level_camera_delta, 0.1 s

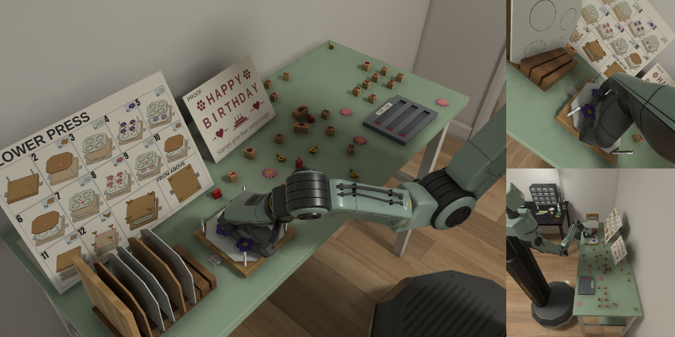R -22 798 605, 1 100 5, -80 -2 61, 16, tips 22 31 129, 23 80 131, 8 53 81, -14 49 72. Base. Camera 823, -1 69 72, 100 1 0

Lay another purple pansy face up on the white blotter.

R500501500500500500501t500499500i500501500m500500501r500500501
